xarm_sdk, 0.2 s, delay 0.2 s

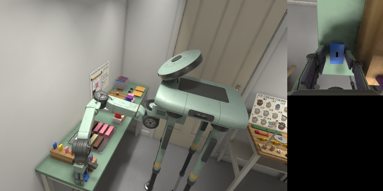R 491 410 25, 0 0 -100, 8 -100 0, 48. Base. Camera 139 878 947, 16 -83 -53, -95 -27 14
arm.set_servo_cartesian([491.0, 409.8, 25.3, 180.0, 0.0, 4.4])
arm.set_gripper_position(337)
base.move(0.0, 0.0, 0.0)

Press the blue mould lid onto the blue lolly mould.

arm.set_servo_cartesian([490.9, 410.1, 21.5, 180.1, 0.0, 4.4])
arm.set_gripper_position(54)
base.move(0.0, -0.1, 0.0)
